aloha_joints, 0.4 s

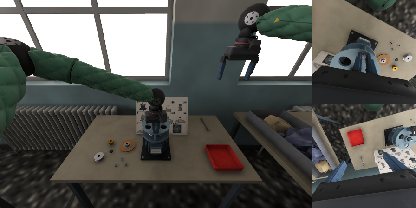R joints 133 60 -111 111 -65 98 -131, 663 -345 541, 0 0 -100, 0 100 0, 110. L joints 112 27 -117 116 101 -67 93, 647 -1 239, 0 0 -100, -18 98 0, 12. Torso joints 680. Base. Head 0 30. Camera 153 -3 704, 86 0 -51, 0 -100 0
[1.958, 0.463, -2.045, 2.022, 1.764, -1.165, 1.621, 0.11, 2.317, 1.039, -1.934, 1.929, -1.135, 1.715, -2.287, 1.00, 0.680, 0.000, 0.000, 0.000, 0.001, 0.525]

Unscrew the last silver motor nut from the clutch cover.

[2.015, 0.430, -2.112, 2.022, 1.801, -1.105, 2.498, 0.00, 2.316, 1.039, -1.934, 1.929, -1.135, 1.715, -2.288, 1.00, 0.681, 0.000, 0.000, 0.000, -0.002, 0.526]
